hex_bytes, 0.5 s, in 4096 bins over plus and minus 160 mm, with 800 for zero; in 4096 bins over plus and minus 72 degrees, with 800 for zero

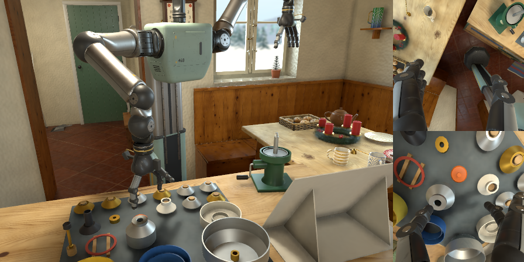R -163 471 790, 1 100 1, 52 -2 85, 102, tips 0 -61 145, 23 101 130, 0 59 147, -23 101 131. L 447 40 1484, 0 100 0, -77 0 -63, 126, tips 0 76 145, 23 -74 147, 0 -74 147, -23 -74 147. Base. Camera 607, -1 31 95, 100 2 0

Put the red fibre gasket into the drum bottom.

A922F69F97F87FF7A23058008008008008008008008008008008008007FF8057FE800800800000800800800800800800800800800800800800800800800
